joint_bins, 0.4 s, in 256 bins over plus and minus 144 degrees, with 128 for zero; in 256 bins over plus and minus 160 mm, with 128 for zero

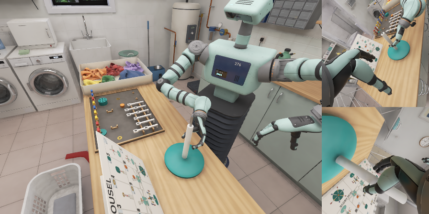R joints 57 24 -67 106 13 -79 19, 517 45 131, 90 -25 -37, 26 97 -2, 52, tips 13 7 105, 18 71 105, 4 72 105. L joints -66 138 74 78 163 -73 -31, 503 295 308, 1 1 -100, -47 88 0, 81, tips 13 10 103, 18 -89 104, 3 -90 105. Torso joints 311. Base. Camera 935 231 647, -61 -51 -60, -66 75 2

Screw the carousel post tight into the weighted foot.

128 128 129 129 129 127 128 178 128 128 128 128 128 128 128 128 128 128 128 128 128 128 128 128 255 128 128 128 128 128 128 128 128 128 128 128 128 128
